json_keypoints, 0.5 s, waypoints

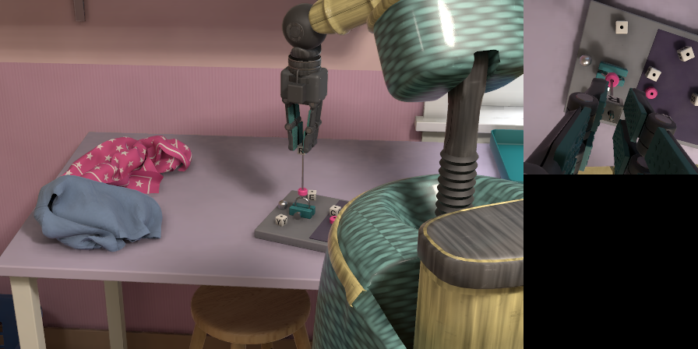R 737 -59 190, 0 0 -100, -66 -75 -1, 17. Camera -774 502 870, 86 -27 -43, -30 -95 -1
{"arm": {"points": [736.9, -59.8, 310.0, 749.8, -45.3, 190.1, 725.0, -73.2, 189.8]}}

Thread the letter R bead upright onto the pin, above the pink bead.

{"arm": {"points": [736.5, -60.1, 234.3, 747.1, -48.1, 114.4, 726.9, -71.0, 114.2]}}
